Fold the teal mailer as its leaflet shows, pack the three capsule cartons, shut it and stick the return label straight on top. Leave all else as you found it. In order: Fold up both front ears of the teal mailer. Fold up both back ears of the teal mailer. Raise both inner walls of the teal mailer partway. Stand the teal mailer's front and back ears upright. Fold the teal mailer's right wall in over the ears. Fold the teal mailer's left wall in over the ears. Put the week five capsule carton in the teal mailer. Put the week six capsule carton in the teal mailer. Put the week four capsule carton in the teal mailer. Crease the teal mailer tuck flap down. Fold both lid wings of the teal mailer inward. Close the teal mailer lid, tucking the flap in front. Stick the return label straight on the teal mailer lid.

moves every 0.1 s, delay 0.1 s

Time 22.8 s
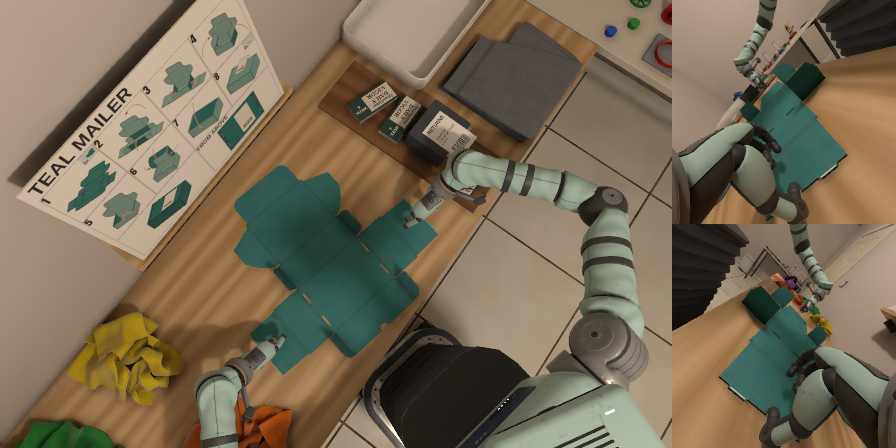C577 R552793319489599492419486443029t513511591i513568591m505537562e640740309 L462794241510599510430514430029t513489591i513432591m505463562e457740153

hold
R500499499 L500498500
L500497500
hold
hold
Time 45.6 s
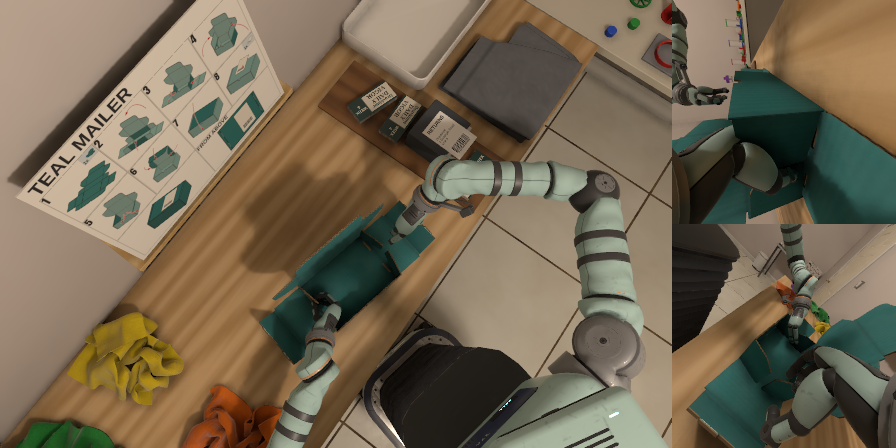C577 R543774310497600498422497437027t513512592i513566592m505536562e633729314 L489793269455573552426501433000t511468603i517459605m502459605e465757164

R525509524498499503500e518501496
R525510523497499503500e515501496
R524509523497498503500
R520507519498499502500
R509503509
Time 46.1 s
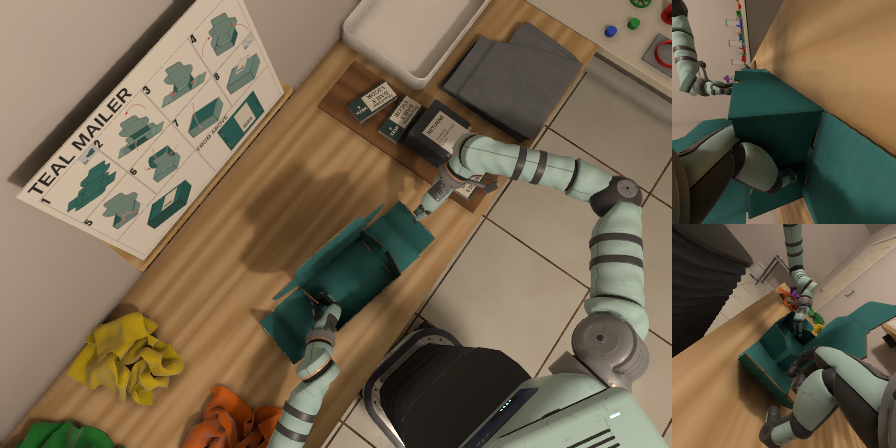C577 R556779321491599493424489436028t513511591i513568591m505537562e641730312 L489793269454573552426501433000t511468603i517459605m502459605e465757164

hold
R499499499
hold
hold
R500518498498500502500
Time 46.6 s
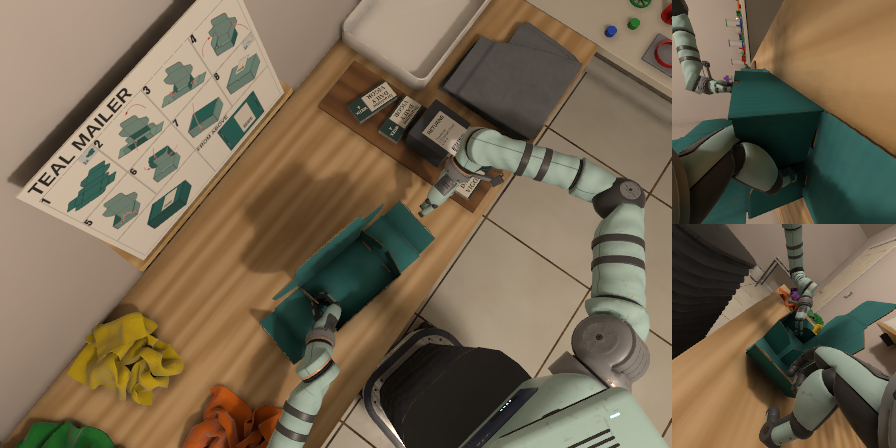C577 R559780324491599492424488436028t513511591i513568591m505537562e642730311 L489793269454573552426501433000t511468603i517459605m502459605e465757164

R498534496496501504500
R488524488496501504500
R477506479497500504500
R472505473497500503500
R471510473497500502500i499505503
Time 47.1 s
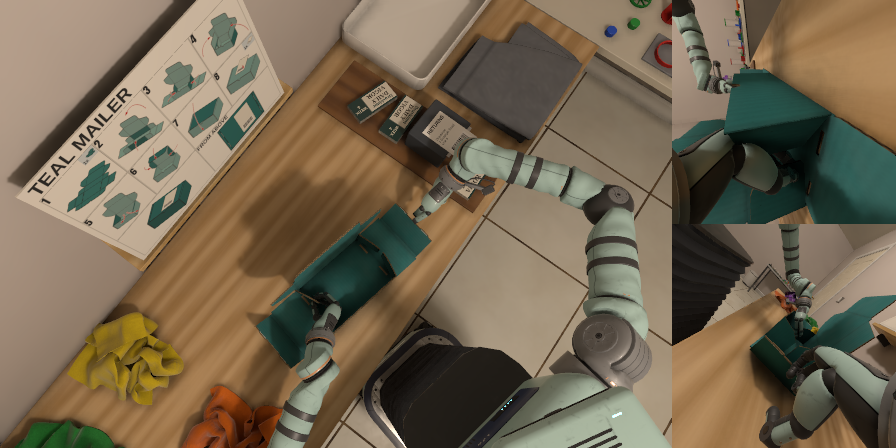C577 R554787319483597486425478437026t513511591i514564589m505537562e640738310 L489794269454572552426501433000t512468604i517458605m502460604e465757164

R473518476497500502500
R477511481497500504500i500501502e487513498
R488510487 L500504500
R495510494500500501500i500500501
R498511497
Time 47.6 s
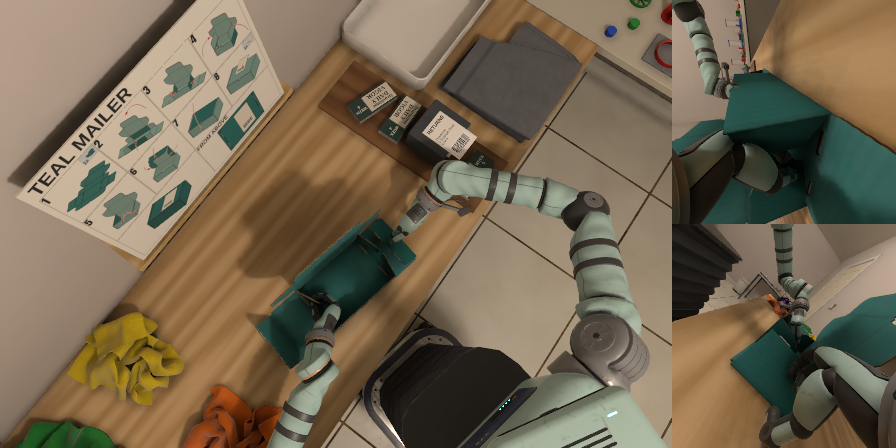C577 R541794308477595480427469439029t513511591i513568592m505537562e633746309 L489794269454572552426501433000t512468603i517457605m502460604e465758164

R498511497
R494507495500502499500
R491501493499503499500i500499500
R493496495496503502500i499501500
R498491499493503506500i499502500
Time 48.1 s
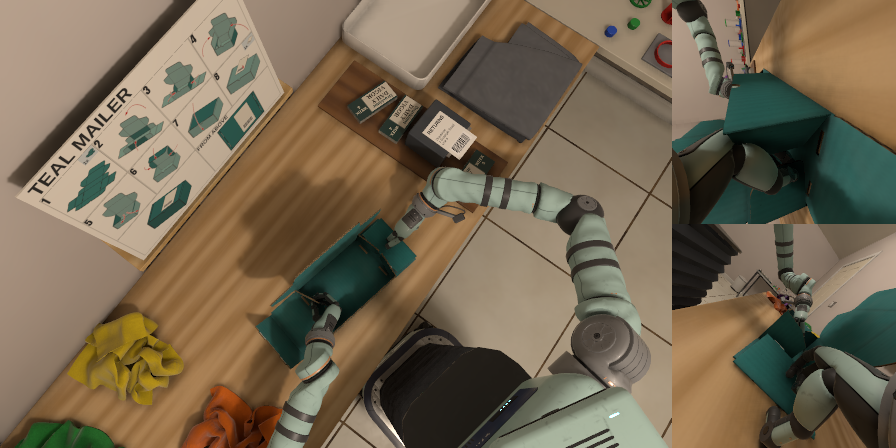C577 R539797306476595480425469441027t513511590i513566592m505537562e631749308 L489794269454572552426501433000t512468603i517457605m502460604e465758164

R500488501492503508500i499502500
R501486501492503508500i499502500
R499483501490506507500
R496480500488509506500
R493480497488510503500e506509494
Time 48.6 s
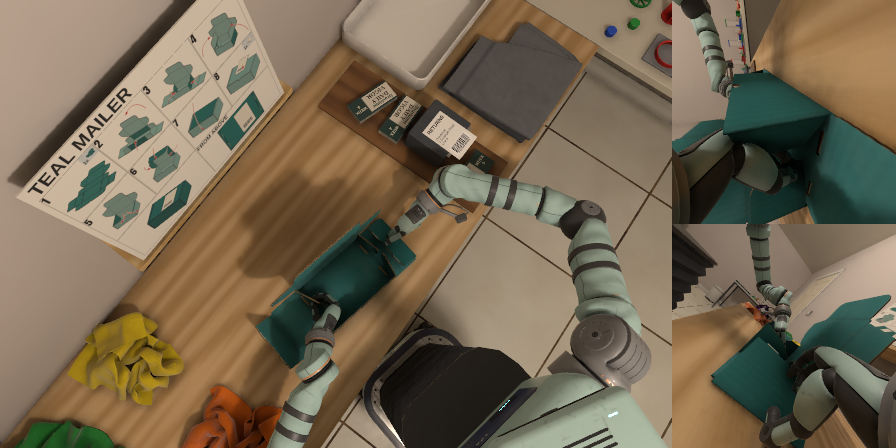C577 R537790306461586467426449456029t513511591i513568592m505537562e636753305 L489794269454572552426501433000t512468603i517457605m502460604e465758164

R491481494490510501500e504507495
R488484492492508501500
R487487490493506502500i500499500
R485492487495503502500
R483496485498501502500
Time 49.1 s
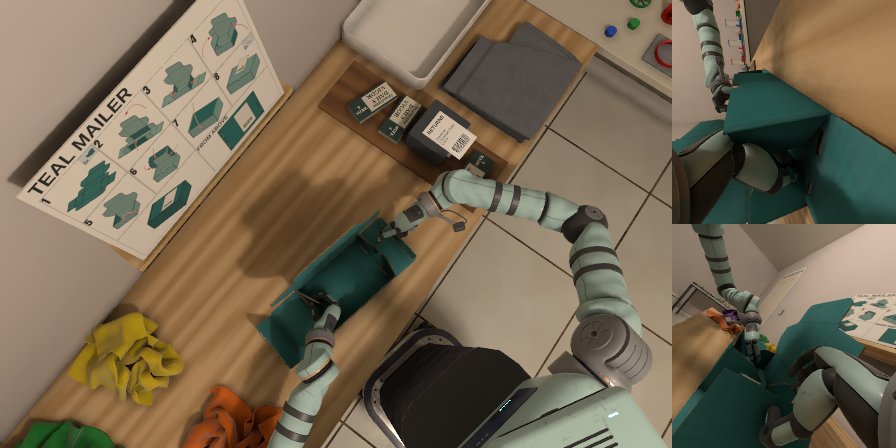C577 R531781302453578460423441475029t513511591i513568592m505537562e637755303 L489794269454572552426501433000t512468603i517457605m502460604e465758164

R482496484t500501500
R486496487
R503496502499501500500
R521495518498502499500
R528494525499502498500
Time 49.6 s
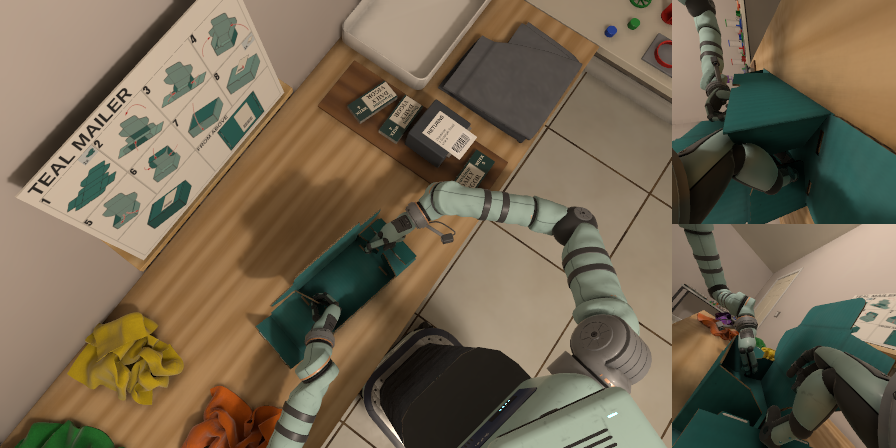C577 R525779298451577459424439478028t513512591i513568592m505537562e633756303 L489794269454572552426501433000t512468603i517457605m502460604e465758164

R530495526t500499500
R530498527501500498500e516499496
R528500525502500498500t499495500e512504494
R517499515e506503496
R506498505t500499500
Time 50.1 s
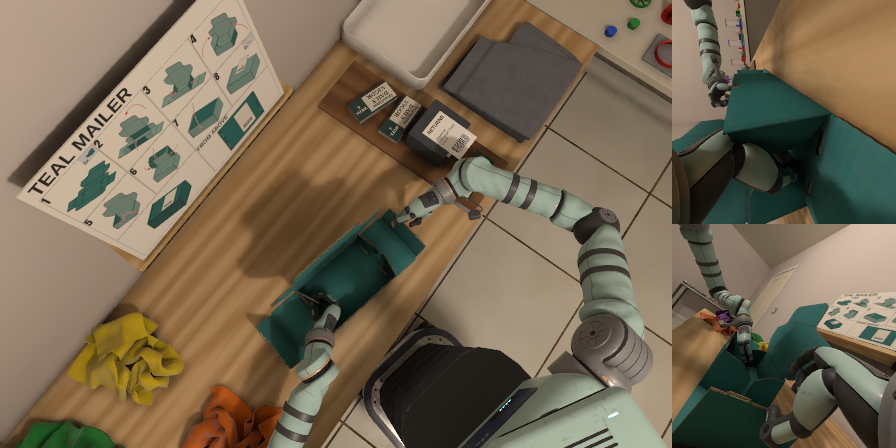C577 R542777312453579461421442479028t513511591i513568592m505537562e644754301 L489794269454572552426501433000t512468603i517457605m502460604e465758164

hold
R500499499t500501500
hold
R502499500502498498500 L499504500
R504499502507494495500 L498505499
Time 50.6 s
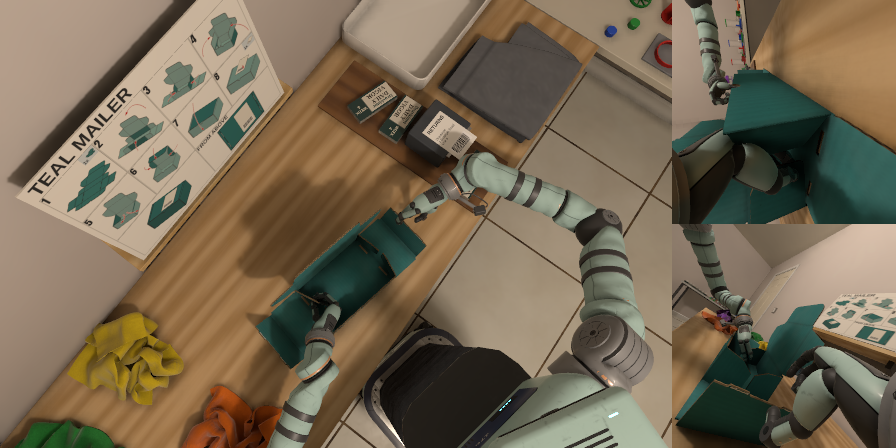C577 R544777313454580461421443477028t513511591i513568592m505537562e644753302 L489794269454572552426501433000t512468603i517457605m502460604e465758164

R506499504511492492500 L497505498
R507499505512492491500 L497505497
R507498504512491492500 L496506497
R508498504512491492500 L495506497
R507499504512492492500
